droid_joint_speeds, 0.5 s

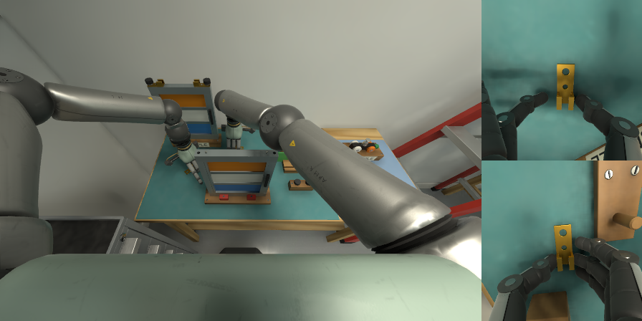R joints 86 -22 -146 25 -55 46 -23, 661 32 19, -1 1 -100, -100 6 1, 16, tips 0 -13 144, 23 26 147, 0 21 145, -23 26 146. L joints 99 33 -127 96 -57 5 13, 535 222 18, 0 -1 -100, 75 66 -1, 36, tips 0 28 145, 23 -100 131, 0 -26 147, -23 -101 131. Torso joints 714. Base. Head 0 55. Camera 128 2 647, 57 0 -82, 0 -100 0

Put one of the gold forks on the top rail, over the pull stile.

[0.39, 0.38, 0.71, 0.75, -0.39, -0.52, -0.09, 0.98, 0.000, -0.045, 0.016, 0.000, 0.000, 0.000, 0.000, 0.000, 0.000, 0.000, 0.000, 0.000, 0.00, 0.00, 0.00, -0.02, 0.00, 0.01, -0.02, 0.90, 0.000, -0.037, -0.008, 0.000, 0.011, 0.009, 0.000, 0.041, -0.012, 0.000, 0.006, 0.004, 0.000, 0.000, 0.000, 0.000, 0.00, 0.00]
